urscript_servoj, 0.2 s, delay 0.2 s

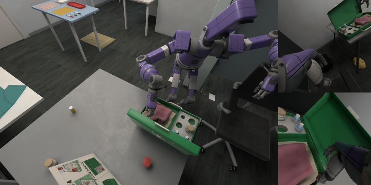R joints 77 62 -34 104 49 -76 18, 575 -366 871, 2 -21 -98, 99 10 0, 68, tips 15 5 125, 24 88 125, 7 89 126, -10 41 66. L joints 87 113 -52 130 103 -48 1, 383 362 948, 0 0 -100, -94 34 0, 45, tips 15 -17 124, 24 -76 125, 7 -77 125, -10 -40 66. Torso joints 324. Base. Camera 1029 -385 1648, -61 -8 -79, -14 99 1
servoj([1.3428, 1.0826, -0.5926, 1.8112, 0.8587, -1.3304, 0.3216]) # right
rq_move(74) # right
set_thumb([0.015, 0.005, 0.125]) # right
set_index([0.024, 0.088, 0.125]) # right
set_middle([0.007, 0.089, 0.126]) # right
set_ring([-0.010, 0.041, 0.066]) # right
servoj([1.5227, 1.9749, -0.9039, 2.2690, 1.7918, -0.8338, 0.0179]) # left
rq_move(135) # left
set_thumb([0.015, -0.017, 0.124]) # left
set_index([0.024, -0.076, 0.125]) # left
set_middle([0.007, -0.077, 0.125]) # left
set_ring([-0.010, -0.040, 0.066]) # left
set_torso([0.324])
set_base([0.000, 0.000, 0.0000])

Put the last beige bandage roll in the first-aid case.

servoj([1.2119, 1.2914, -0.5145, 1.7289, 0.9882, -1.1421, 0.1464]) # right
rq_move(75) # right
servoj([1.5222, 1.9748, -0.9025, 2.2698, 1.7902, -0.8350, 0.0196]) # left
set_middle([0.007, -0.078, 0.125]) # left
